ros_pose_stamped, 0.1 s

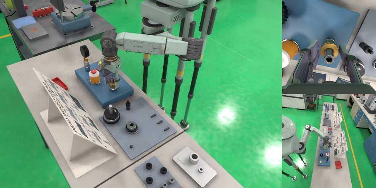R 584 35 94, 0 0 -100, -5 100 0, 48. Base. Camera 1191 740 908, -55 -46 -70, -66 75 2
pose: {position: {x: 0.5838, y: 0.0347, z: 0.0943}, orientation: {x: -0.024, y: 1.000, z: -0.001, w: 0.001}}
gripper: {position: 0.0479}
base: {forward: 0.0000, left: 0.0000, turn_left: 0.000}

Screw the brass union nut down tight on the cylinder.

pose: {position: {x: 0.5839, y: 0.0347, z: 0.0943}, orientation: {x: -0.265, y: 0.964, z: -0.001, w: 0.001}}
base: {forward: -0.0002, left: -0.0001, turn_left: 0.000}
